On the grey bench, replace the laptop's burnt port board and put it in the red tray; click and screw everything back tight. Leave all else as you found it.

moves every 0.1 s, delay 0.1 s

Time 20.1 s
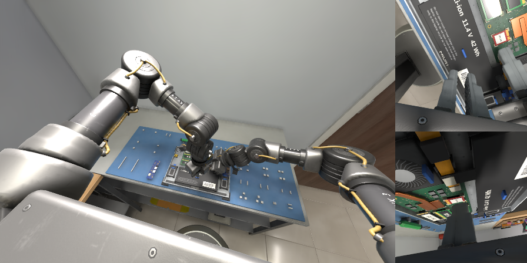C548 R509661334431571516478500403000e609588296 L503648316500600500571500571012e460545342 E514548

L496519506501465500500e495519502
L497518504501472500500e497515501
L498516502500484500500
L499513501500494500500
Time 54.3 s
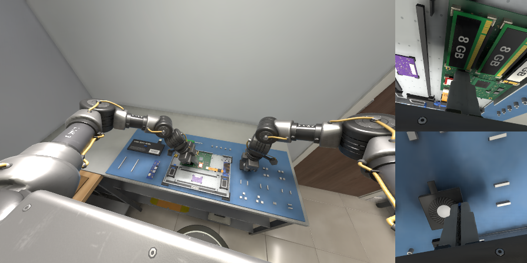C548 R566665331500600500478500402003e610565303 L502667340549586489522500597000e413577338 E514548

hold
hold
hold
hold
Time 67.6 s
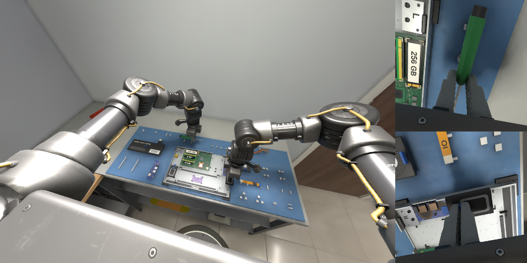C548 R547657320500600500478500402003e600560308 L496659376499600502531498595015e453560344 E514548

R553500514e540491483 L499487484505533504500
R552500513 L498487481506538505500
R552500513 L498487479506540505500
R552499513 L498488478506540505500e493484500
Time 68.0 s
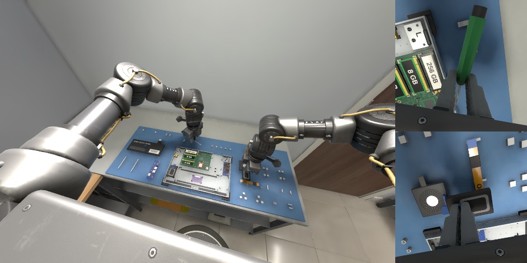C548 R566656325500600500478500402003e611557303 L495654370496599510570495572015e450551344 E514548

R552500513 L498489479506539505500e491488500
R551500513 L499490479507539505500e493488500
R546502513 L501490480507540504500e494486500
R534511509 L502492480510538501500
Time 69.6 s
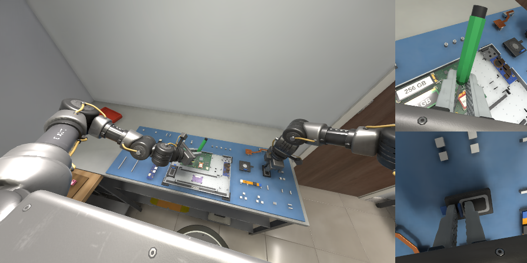C548 R595667333500600500478500402013e626562293 L505645344570557544555497417015e401575333 E514548

L554494497516515471500
L553495498513512473500
L547496498511510476500
R500500500 L535497497509508481500
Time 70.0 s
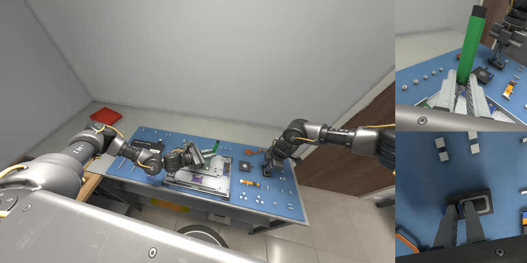C548 R595667332500600500478500402013e625562293 L526643342592517535536498407015e408596328 E514548

L523498497506506487500
L511498499
L504499500501501498500
hold
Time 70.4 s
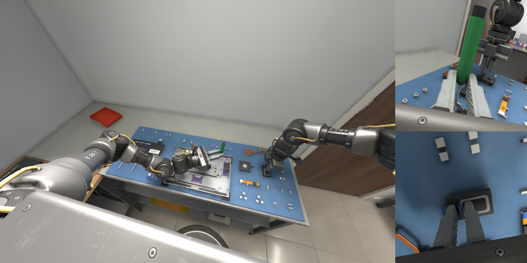C548 R595667333500600500478500402013e625562293 L534642342595501530530500405015e417605325 E514548

hold
hold
R500494500
R500486500
R499474500
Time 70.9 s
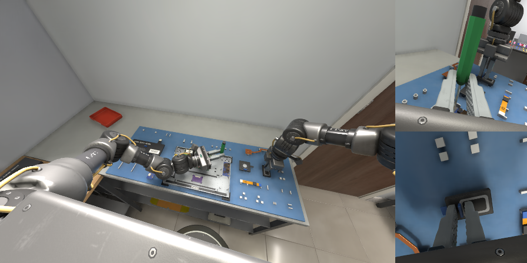C548 R595665333500600500478500402013e626560293 L534642342596500530530500404015e417606325 E514548

R496464500
R486457501500503500500e499470502
R474455502500505500521
R464457503500506500500 L499500500
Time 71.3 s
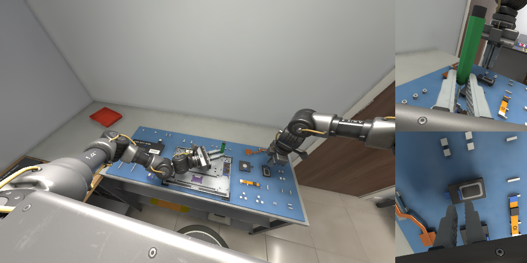C548 R593652333500600501477500403013e626552292 L534642342596500530530500404015e417606325 E514548

R460460503499507500500
R459462504499508500500e475475515
R459461504499508500500e472467514
R458461503500507500500e468465513
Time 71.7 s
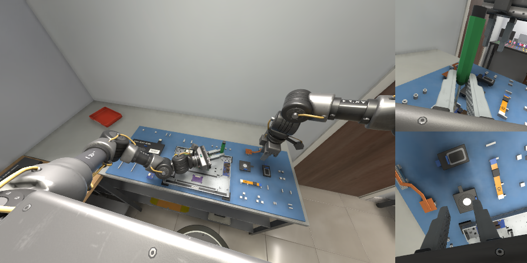C548 R577635334500600500467500406034e619541297 L534642342596500530530500404015e417605325 E514548

R457462503500507500500e469470511
R456466505500507500500e464469510
R454472506500507501500e460473510
R450481508
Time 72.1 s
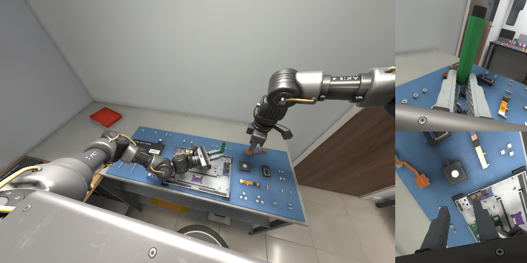C548 R559619336500600500457501410034e605528302 L534642342596500530530500404015e417606325 E514548

R447491510
R451501511499500500500
R458509510
R476521505
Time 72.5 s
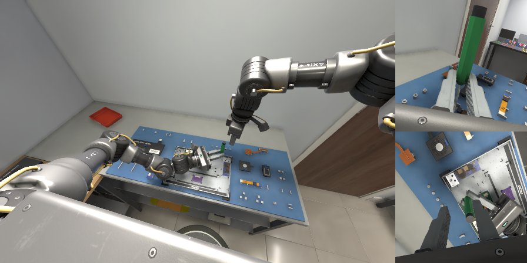C548 R538615340500600500454500411034e586525308 L534642342596500530530500404015e417606325 E514548

R491530501
R500535500
R502534500e497522505
R501531500e497519504
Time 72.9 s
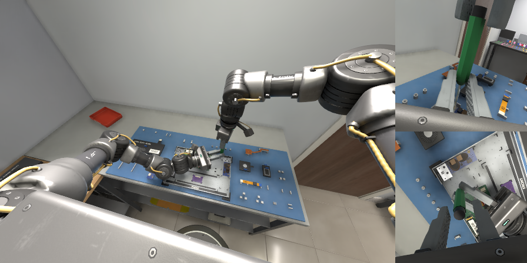C548 R531626341500600499454499411034e580533311 L534642342596500530530500404015e417606325 E514548

R500524500e497516503
R499516500
R500508500
R501503500
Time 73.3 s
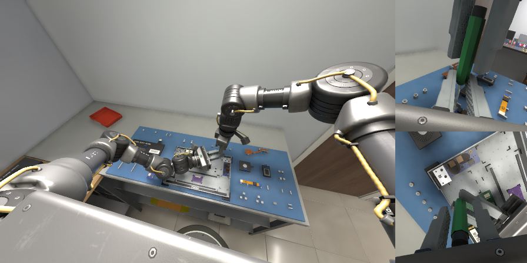C548 R532637341500600500454500411034e579540312 L534642342596500530530500404015e417606325 E514548

hold
R500500499
R500499499500500500466
hold
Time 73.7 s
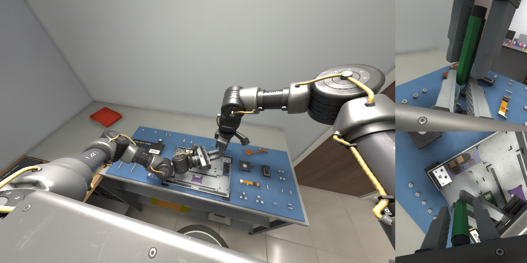C548 R532637341500600500454500411034e579540312 L534642342596500530530500404015e417606325 E514548

R500500500
hold
hold
hold
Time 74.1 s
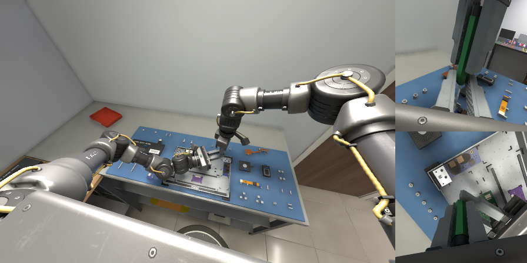C548 R532637341500600500454500411016e579540312 L534642342596500530530500404015e417606325 E514548

hold
hold
L500499500500500500515
hold
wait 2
